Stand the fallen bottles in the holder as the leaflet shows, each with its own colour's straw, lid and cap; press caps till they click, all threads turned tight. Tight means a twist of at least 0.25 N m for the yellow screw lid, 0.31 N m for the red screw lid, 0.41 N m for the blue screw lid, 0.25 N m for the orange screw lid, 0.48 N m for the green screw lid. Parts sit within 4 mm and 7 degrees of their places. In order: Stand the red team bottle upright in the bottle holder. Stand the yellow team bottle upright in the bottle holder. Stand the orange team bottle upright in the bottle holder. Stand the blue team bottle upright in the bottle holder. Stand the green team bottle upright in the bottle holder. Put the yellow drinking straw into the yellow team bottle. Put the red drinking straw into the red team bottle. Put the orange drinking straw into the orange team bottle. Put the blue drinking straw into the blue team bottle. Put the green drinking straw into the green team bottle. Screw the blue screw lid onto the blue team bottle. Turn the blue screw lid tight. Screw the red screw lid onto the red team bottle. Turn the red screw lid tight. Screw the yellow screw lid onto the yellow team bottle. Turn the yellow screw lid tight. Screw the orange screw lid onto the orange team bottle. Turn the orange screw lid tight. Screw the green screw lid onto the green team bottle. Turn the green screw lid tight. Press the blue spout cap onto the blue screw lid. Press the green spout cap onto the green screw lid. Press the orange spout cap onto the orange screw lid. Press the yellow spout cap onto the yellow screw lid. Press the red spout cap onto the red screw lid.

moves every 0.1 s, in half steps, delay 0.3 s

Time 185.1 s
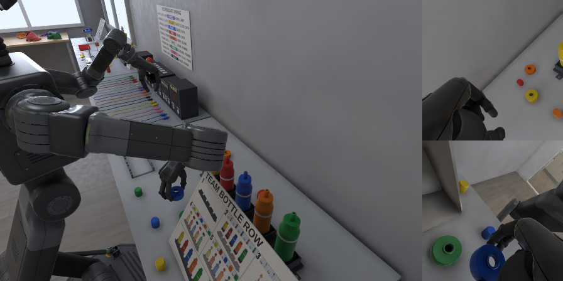C534 R471661405499600500433499425048t515514624i524576625m505576625r490542556l478542551e496579360 L441596493500600500405500468008t515470625i515437626m506457575r490460566l478461559e357596508

hold
hold
hold
hold
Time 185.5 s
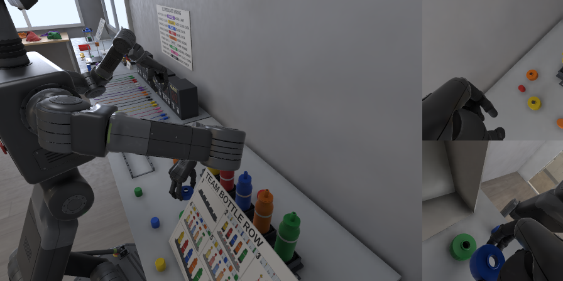C534 R476661405500600500434500425048t515514624i524576625m506576625r490542556l478542551e505579361 L447595493500600500405500468008t515470625i515437626m506457575r490460566l478461559e366596508

hold
hold
hold
hold
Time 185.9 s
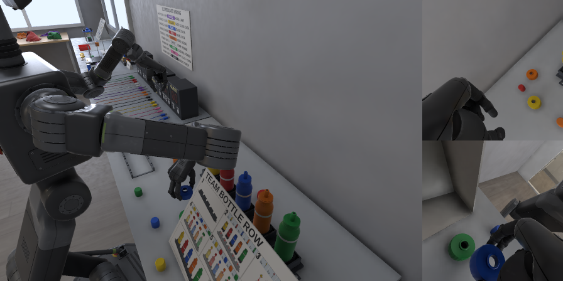C534 R476661406500600500433499425048t515514624i524576625m506576625r490542556l478542551e505579361 L447596494500600500405500468008t515470625i515437626m506457575r490460566l478461559e366596508

hold
R500496500500498500500
R510482501500488500500
R518468504500476500500
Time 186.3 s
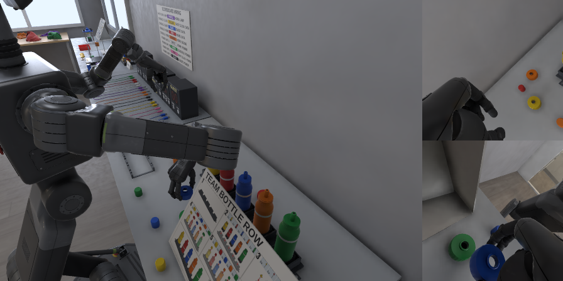C534 R476661405500600500433500425048t515514624i524576625m506576625r490542556l478542551e505579361 L446595493500600500405500468008t515470625i515437626m506457575r490460566l478461559e366596508

R528458505500462500500
R533458507500452500500
R540458508501442499500
R543456508500436497500
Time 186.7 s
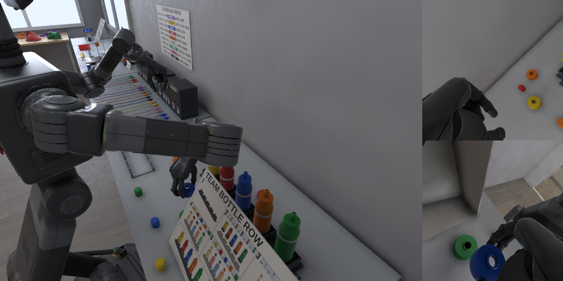C534 R479657406500600500442500419048t515514624i524576625m506576625r490542556l478542551e505577362 L447596493500600500405500468008t515470625i515437626m506457575r490460566l478461559e366596508

R545456508500432497500t504540489i497479495r500501499e503458520
R547454509499428499500e503440523
R545456508500428500500e502442516
R547456506501428499500e501448501
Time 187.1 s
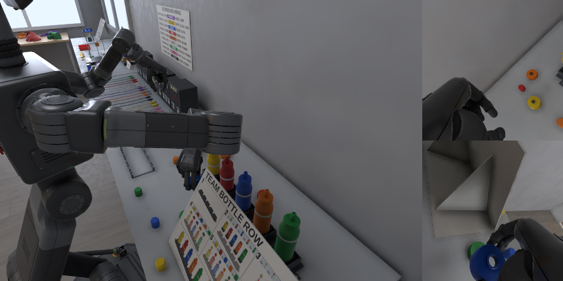C534 R487649408500600500478500402048t515514624i524576625m506576625r490542556l478542551e506572365 L446596493500600500405500468008t515470625i515437626m506457575r490460566l478461559e366596508

R547458503500428497500e504458482
R550456501500428497500
R552456501499428499500
R555456498500428500500
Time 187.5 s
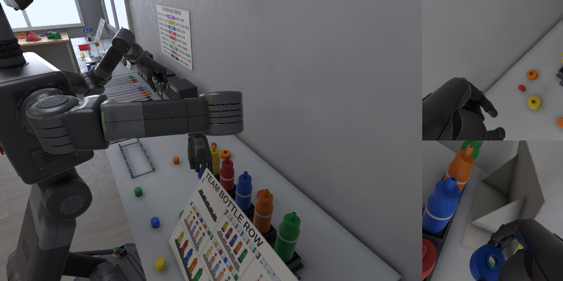C534 R497640409500600501527501404048t515514624i523577625m505576625r490543556l478542551e507561367 L446595494500600500405500468008t515470625i515437626m506457575r490460566l478461559e366596508

R559456491501428499500
R562454485501428499500
R563458475500430497500
R563462469500434497500
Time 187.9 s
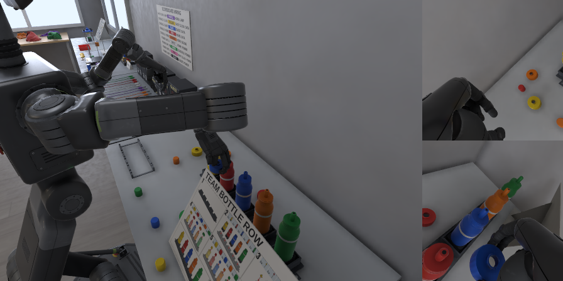C534 R507632409500600501570501428048t515514624i523577625m505576625r490543556l478542551e507554360 L446596494500600500405500468008t515470625i515437626m506457575r490460566l478461559e366596508

R560470464501442499500
R556478465501448499500
R546500472501456499500
R529520481499464499500
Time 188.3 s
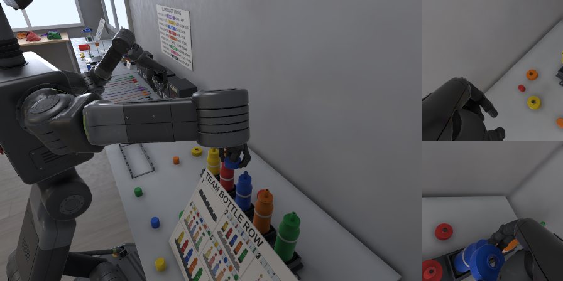C534 R520625404501600502594500467048t516514624i523577625m505576625r490543556l478542551e505549341 L447596493500600500405500468008t515470625i515437626m506457575r490460566l478461559e366596508

R514522488499478499500e491522475
hold
Rt502540489m501482495
hold
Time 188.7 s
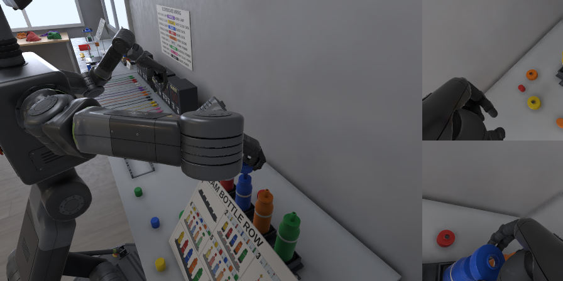C534 R529626399500600502600500495048t516514624i523577625m505576625r490543556l478542551e501552325 L447596493500600500405500468008t515470625i515437626m506457575r490460566l478461559e366596508

R497496500
hold
R497498500
R497502503499500499500
